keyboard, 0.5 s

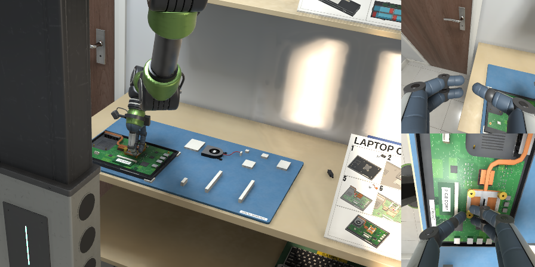R -144 954 1640, 1 100 5, 25 -5 97, 5, tips 0 -12 145, 12 11 147, -12 11 146. L -411 702 1785, 16 68 71, 97 2 -24, 12, tips 0 15 129, 12 -14 130, -12 -14 131. Base. Camera 1854, 3 47 88, 100 -7 0

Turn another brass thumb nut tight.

R> a2 w2 e34 x5 thumb 0 2 -1 index 0 -3 -1 middle 0 -3 0
